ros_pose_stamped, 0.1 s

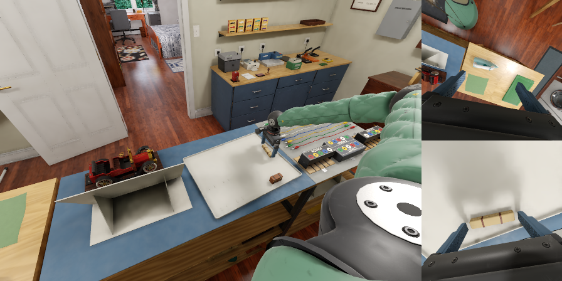R 591 -766 32, 0 0 -100, 95 -30 0, 110. L 468 648 657, 0 0 -100, 0 100 0, 110. Base. Head -34 41. Camera 126 -47 788, 62 -42 -66, -56 -83 0
right_pose: {position: {x: 0.5907, y: -0.7655, z: 0.0323}, orientation: {x: -0.807, y: -0.591, z: -0.001, w: 0.001}}
right_gripper: {position: 0.1100}
left_pose: {position: {x: 0.4680, y: 0.6482, z: 0.6569}, orientation: {x: 0.000, y: -1.000, z: 0.001, w: 0.001}}
left_gripper: {position: 0.1100}
base: {forward: 0.0000, left: 0.0000, turn_left: 0.000}
head: {pan: -0.589, tilt: 0.721}

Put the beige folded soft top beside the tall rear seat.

right_pose: {position: {x: 0.5911, y: -0.7656, z: 0.0203}, orientation: {x: -0.807, y: -0.591, z: 0.000, w: 0.001}}
left_pose: {position: {x: 0.4693, y: 0.6479, z: 0.6565}, orientation: {x: 0.000, y: -1.000, z: 0.001, w: 0.002}}
